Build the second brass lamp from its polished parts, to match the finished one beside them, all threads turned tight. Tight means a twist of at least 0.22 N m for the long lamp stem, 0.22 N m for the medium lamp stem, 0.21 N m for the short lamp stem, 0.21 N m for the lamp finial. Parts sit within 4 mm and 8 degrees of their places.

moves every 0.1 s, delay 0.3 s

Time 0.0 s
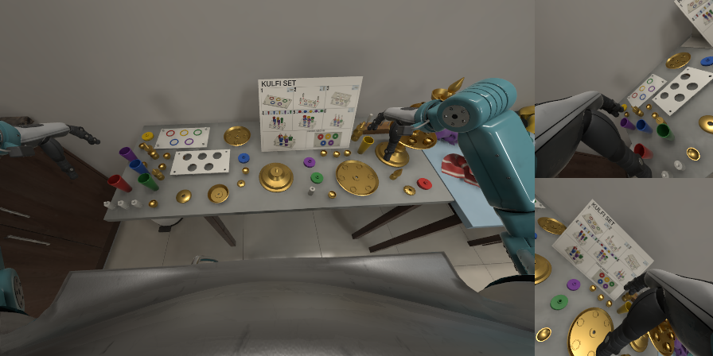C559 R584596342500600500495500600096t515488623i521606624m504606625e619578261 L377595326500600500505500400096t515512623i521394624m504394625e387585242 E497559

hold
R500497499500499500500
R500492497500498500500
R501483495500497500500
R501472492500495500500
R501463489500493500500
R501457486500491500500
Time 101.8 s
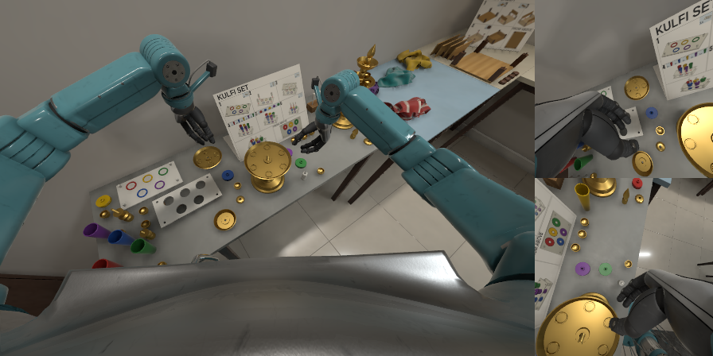C559 R530614354431573497572569503030t515525624i523570625m506570625e587574297 L453594343535590474571456444030t515475624i524431625m506431626e398549292 E497559

L462472483510529506500
L461473482510529505500
L461474481511528503500
L460476481511527502500
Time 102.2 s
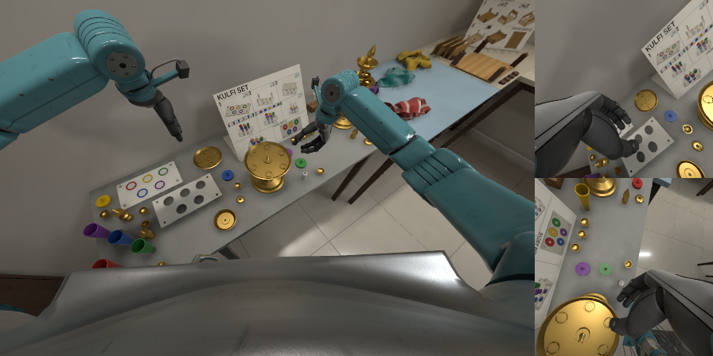C559 R530614354431572497572569503030t515525624i523570625m506570625e587574297 L437582336512597477544474414030t515475624i524431625m506431626e383542279 E497559

L462478482510525501500
L466481484509521500500
L476486489506515500500
L485491493504510500500
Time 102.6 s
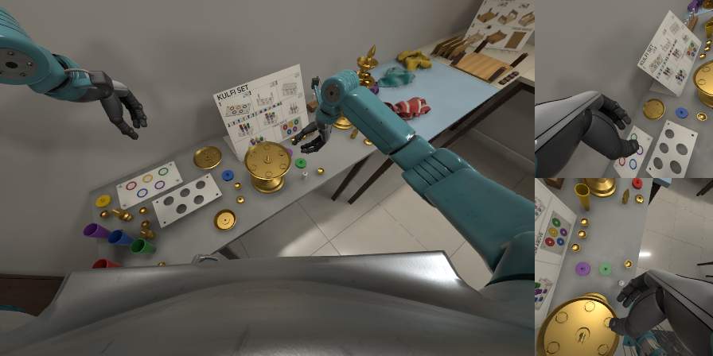C559 R530614354431573497572569503030t515525624i523570625m506570625e587574297 L420571329501600491506491401030t515475624i524431625m506431626e370537254 E497559

R501500501 L493496498
hold
hold
L500500500
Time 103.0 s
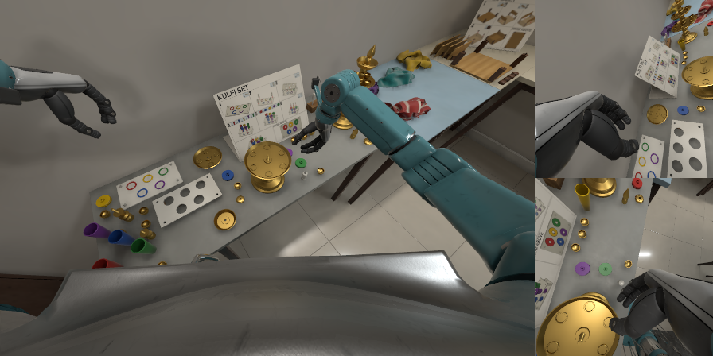C559 R530614354431573497572569503030t515525624i523570625m506570625e587574297 L410566325500600500485500401030t515475624i524431625m506431626e367534241 E497559

B501499500
B503494503
B507484510
B512473517
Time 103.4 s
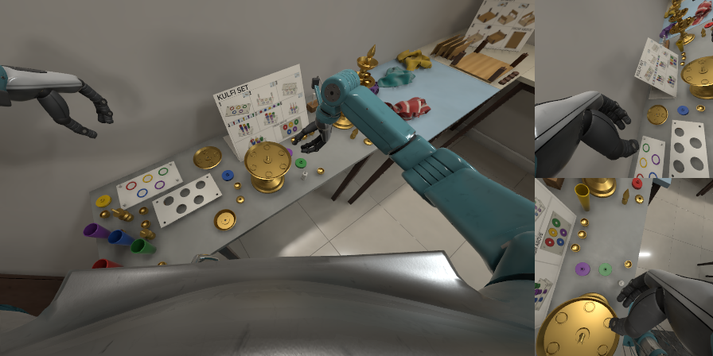C559 R530614354431573497573569503030t515525624i523570625m506570625e587574297 L410566325500600500485500401030t515475624i524431625m506431626e367534242 E497559

B516462522
B520454527
B523449531
B525445533
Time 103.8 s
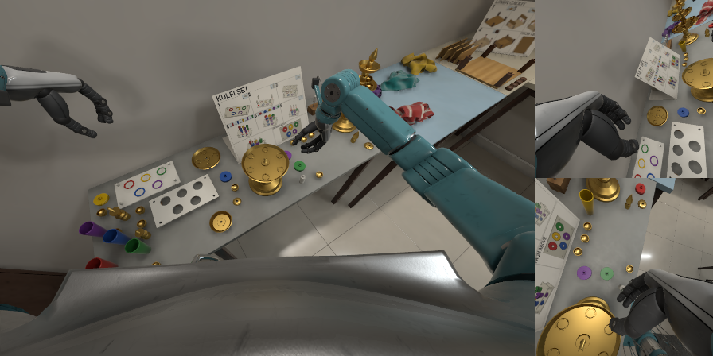C559 R530614354431573497573569503030t515525624i523570625m506570625e588574297 L410566325500600500485500401030t515475624i524431625m506431626e367534242 E497559

B526443534
B526444534
B525447533
B522452529
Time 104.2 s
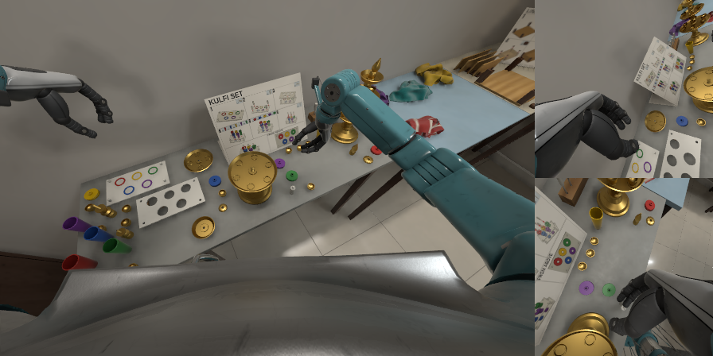C559 R530614354431573497573569503030t515525624i523570625m506570625e587574297 L410566325500600500485500401030t515475624i524431625m506431626e367534242 E497559

B518459525
B514468520
B510478514
B505489506
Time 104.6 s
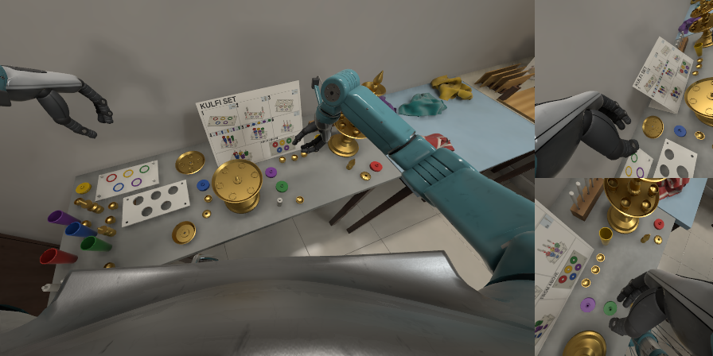C559 R530614354431572497572569503030t515525624i523570625m506570625e585574295 L410566325500600500485500401030t515475624i524431625m506431626e365534242 E497559

hold
hold
hold
hold
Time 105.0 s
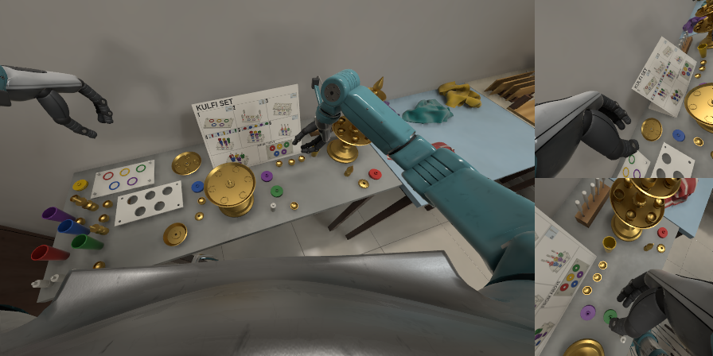C559 R530614354431572497572569503030t515525624i523570625m506570625e587574297 L410566325500600500485500401030t515475624i524431625m506431626e367534241 E497559

hold
hold
hold
hold
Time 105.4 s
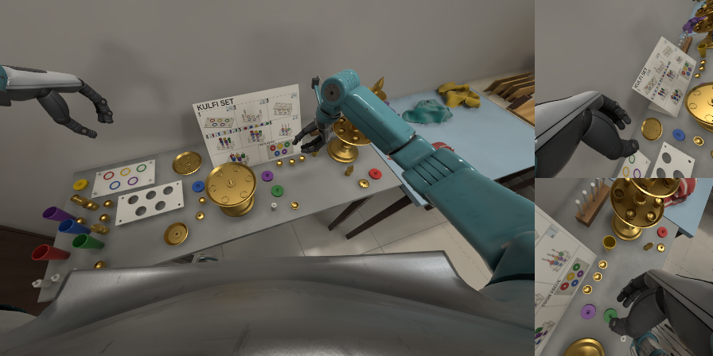C559 R530614354431573497572569503030t515525624i523570625m506570625e587574297 L410566325500600500485500401030t515475624i524431625m506431626e367534241 E497559

Rt500495501i500506502m500495497
Rt500484502i498518502m499483485
Rt500472501i496529500m499477468
Rt500470498i495528497m500481459
Rt501479496i494517496m501492468
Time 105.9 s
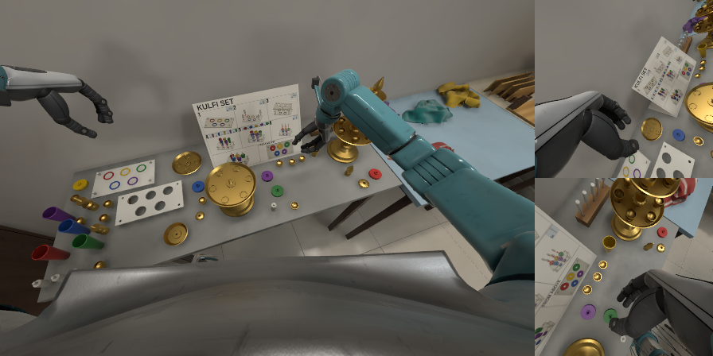C559 R530614354431573497573569503033t515522625i523574627m506566623e587574297 L410566325500600500485500401030t515475624i524431625m506431626e367534242 E497559

Rm501497486
Rt500496499m500499494
Rm500500496
Rm500501497
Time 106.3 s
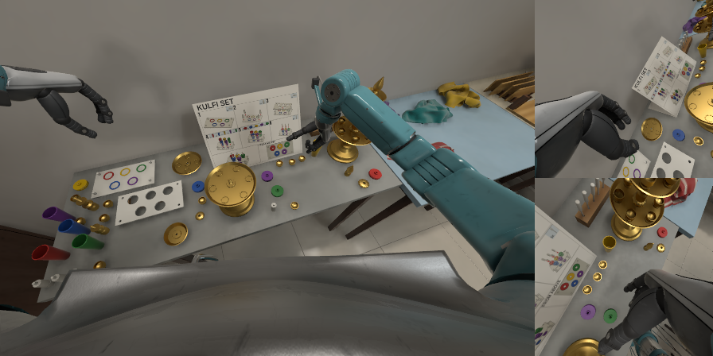C559 R530614354431573497573569503068t515490624i517604625m506544579e587574297 L410566325500600500485500401030t515475624i524431625m506431626e367534242 E497559

R502501500500499499500t500510501i499496500
R507502500500497498500t500511501i499490500
R516504499500493496500t500512501i500490500
R527507498501487493500t500510498i500493498
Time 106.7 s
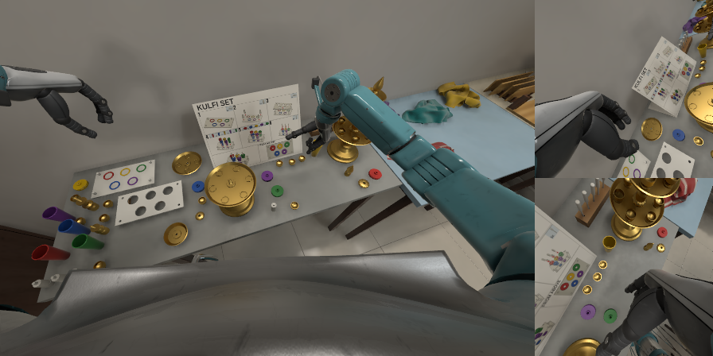C559 R530614354431573497573569503069t515488623i516602625m506543574e587574297 L410566325500600500485500401030t515475624i524431625m506431626e367534242 E497559

R537509498502482490500t500511491i500492490
R544511497503479488500t500512486i500490486
R546513496504477487500t501508496i500497500m500500499
R547513496506477488500t500498500i500502499m501500500
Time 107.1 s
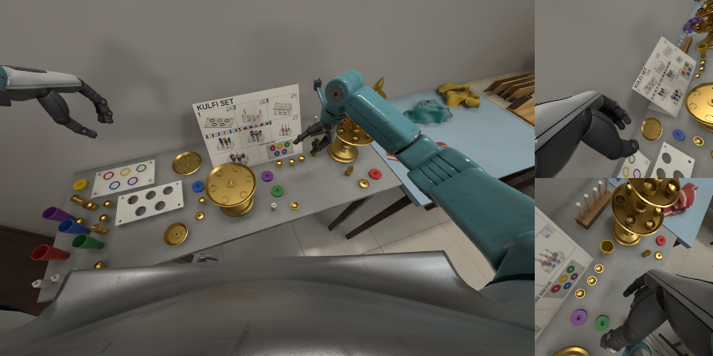C559 R542617353441579486577561518044t515507622i515587623m506544574e593572296 L410566325500600500485500401030t515475624i524431625m506431626e367534242 E497559

R547513496507477489500t500500494i500498493m501500500
R547514495507477489500t500503497i501496497m500500499
R546517494508477489500t499499499i500502500m499500500e531491477
R545520494509477490500t499500500i500500499
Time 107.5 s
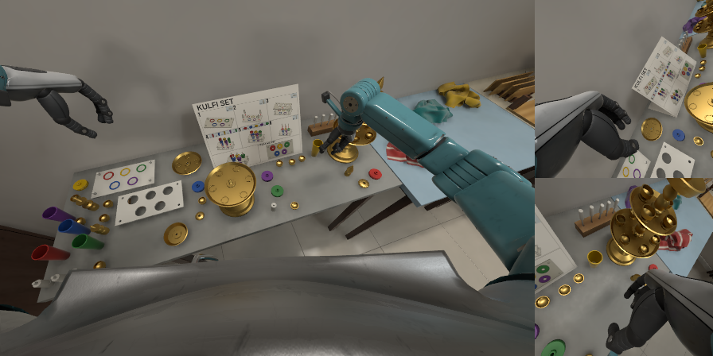C559 R560623351460589477577546545037t516512616i515583618m507544574e604570290 L410566325500600500485500401030t515475624i524431625m506431626e367534242 E497559

R543524494509478491500t500505498i501494496m500500499
R541528495510479493500t500501496i500498495m500500501
R538532495511480494500t500502499i500498500m500500499
R536536495511481495500t500497499i500503499m500500501
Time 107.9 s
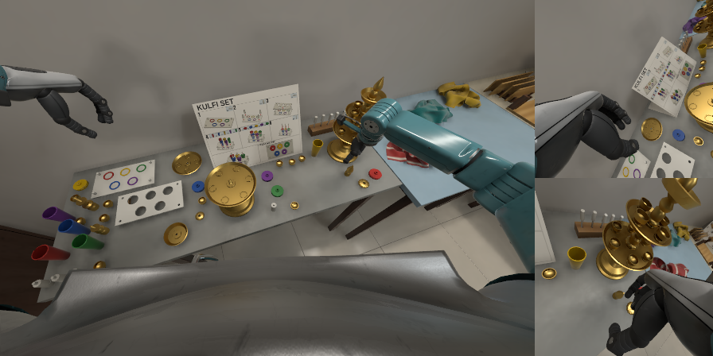C559 R583632349485597479559526577032t515514612i516579612m506544574e616567279 L410566325500600500485500401030t515475624i524431625m506431626e367534242 E497559

R532537495510482496500t500500501i500499499m501500500
R528537496509484497500t500504500i500495498m500500497
R523532497508487498500t500499498i499501499m500500501
R515522498506492499500i500503500m500500501
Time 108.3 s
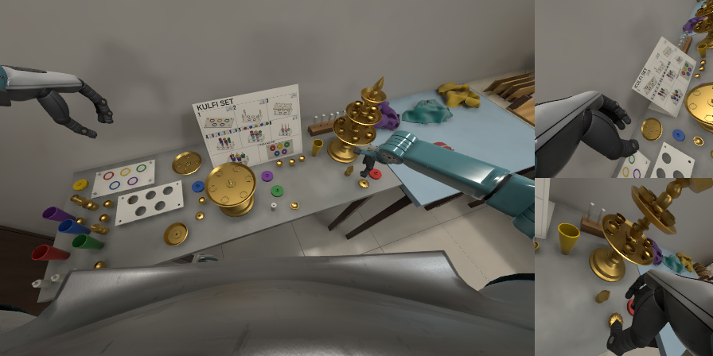C559 R599647347497600492535509593032t515515610i516579610m506544574e623567269 L410566325500600500485500401030t515475624i524431625m506431626e367534242 E497559

R509513498503495499500m500500502
Rt500499500
R501502500
hold
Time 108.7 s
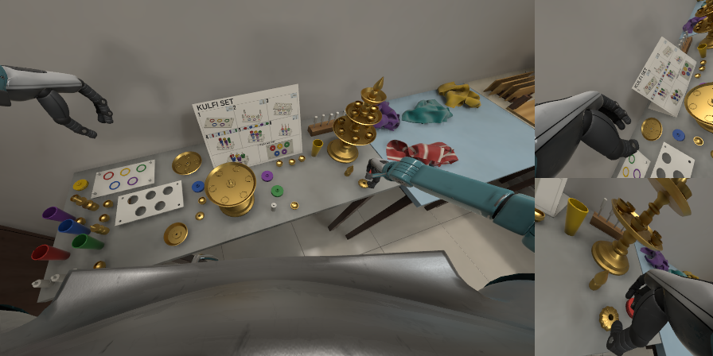C559 R606657346500600500522500598032t515514609i516579610m506544574e623569265 L410566325500600500485500401030t515475624i524431625m506431626e367534242 E497559

hold
hold
R499506500
R499514500
R500522500
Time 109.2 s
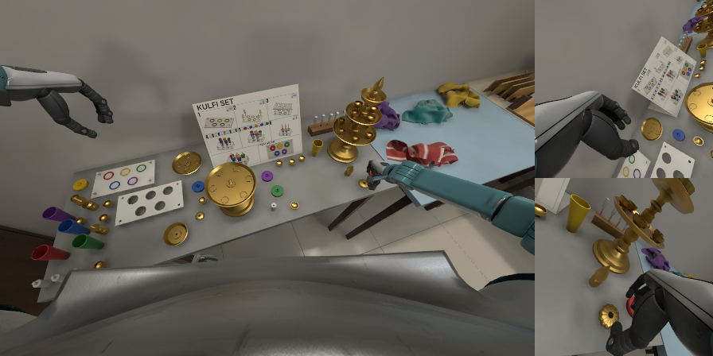C559 R607658346500600500521500598033t515514609i516580610m506544574e623570265 L410566325500600500485500401030t515475624i524431625m506431626e367534242 E497559

R500526500501501501500
R500522499
R500515499500500500500
R500507500
